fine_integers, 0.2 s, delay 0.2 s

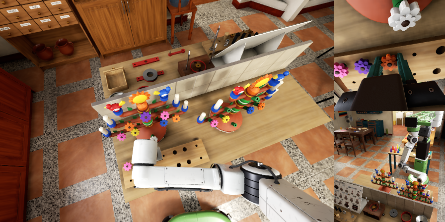R 577 250 41, 0 0 -100, 20 -98 0, 35. Base. Head -6 65. Camera 502 189 717, 42 -4 -91, -10 -99 0
57678,25040,4081,-31257,-3085,6,3461,0,0,0,-1012,11384

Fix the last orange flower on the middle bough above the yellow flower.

57689,25043,5149,-31252,-3073,-1,2799,-3,7,0,-989,11383
